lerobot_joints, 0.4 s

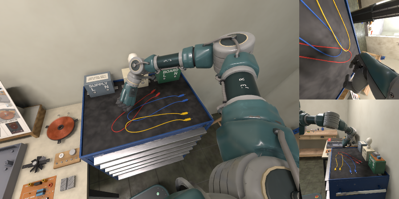R joints 94 43 -114 92 -50 54 23, 532 -64 1051, 45 54 -71, -89 23 -39, 12, tips 17 28 106, 18 65 108, 6 43 74, -10 40 66, -21 39 59. Torso joints 853. Base. Head -25 52. Camera 123 -35 1568, 56 -26 -79, -42 -91 0
{"j1.pos": 93.5, "j2.pos": 43.4, "j3.pos": -114.3, "j4.pos": 92.5, "j5.pos": -49.6, "j6.pos": 53.9, "j7.pos": 23.1, "grip.pos": 12, "thumb_x.pos": 17.0, "thumb_y.pos": 27.6, "thumb_z.pos": 106.2, "index_x.pos": 17.6, "index_y.pos": 65.5, "index_z.pos": 107.8, "middle_x.pos": 6.2, "middle_y.pos": 43.2, "middle_z.pos": 74.1, "ring_x.pos": -9.7, "ring_y.pos": 40.2, "ring_z.pos": 65.7, "little_x.pos": -21.3, "little_y.pos": 38.9, "little_z.pos": 59.1, "t1.pos": 853.0, "forward.pos": 0.0, "left.pos": 0.0, "turn_left.pos": 0.0, "pan.pos": -24.6, "tilt.pos": 51.6}

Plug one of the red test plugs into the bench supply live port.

{"j1.pos": 99.8, "j2.pos": 34.7, "j3.pos": -125.8, "j4.pos": 80.9, "j5.pos": -68.5, "j6.pos": 80.2, "j7.pos": 20.8, "grip.pos": 12, "thumb_x.pos": 16.8, "thumb_y.pos": 27.5, "thumb_z.pos": 106.2, "index_x.pos": 17.7, "index_y.pos": 65.8, "index_z.pos": 108.1, "middle_x.pos": 6.8, "middle_y.pos": 43.3, "middle_z.pos": 73.9, "ring_x.pos": -9.8, "ring_y.pos": 40.3, "ring_z.pos": 66.2, "little_x.pos": -21.1, "little_y.pos": 38.9, "little_z.pos": 59.0, "t1.pos": 851.2, "forward.pos": 0.0, "left.pos": 0.0, "turn_left.pos": 0.0, "pan.pos": -24.6, "tilt.pos": 51.6}
